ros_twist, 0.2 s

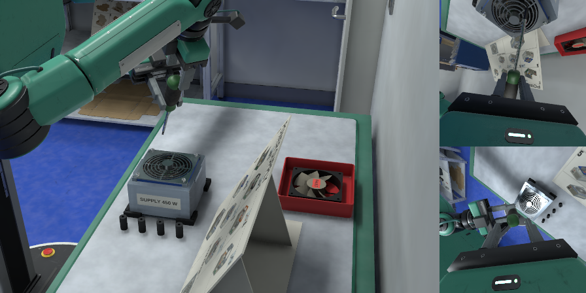R 546 -151 344, -30 37 -88, 57 -67 -48, 55. L 514 -114 256, 54 -65 -53, 76 64 0, 27. Base. Camera 859 -1146 795, -19 84 -52, 98 22 0

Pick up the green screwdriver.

right_twist: {linear: {x: -0.041, y: 0.049, z: -0.117}, angular: {x: 0.00, y: 0.00, z: 0.00}}
right_gripper: {position: 0.055}
left_twist: {linear: {x: 0.000, y: 0.000, z: 0.000}, angular: {x: 0.00, y: 0.00, z: 0.00}}
left_gripper: {position: 0.000}
cmd_vel: {linear: {x: 0.000, y: 0.000}, angular: {z: 0.00}}
